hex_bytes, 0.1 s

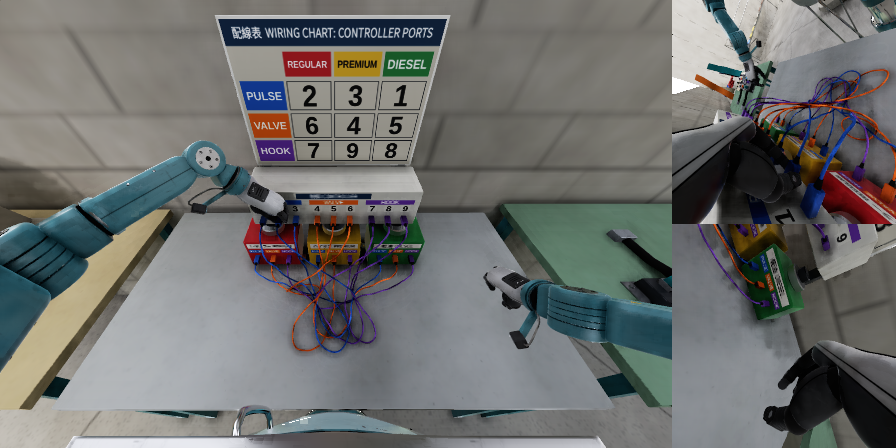R 408 526 263, 40 91 12, -29 0 96, 16, tips 15 25 124, 15 69 125, 6 43 74. L -154 422 427, 5 93 36, -97 -5 26, 1, tips 18 -37 124, 16 -60 125, 6 -45 63. Base. Head 0 46. Camera 664, 0 72 70, 100 0 0

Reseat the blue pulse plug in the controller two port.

800800800800800800D588008008008008008008008008007EF8078078137FD82DFFF800800800800800800800800800800800800800800
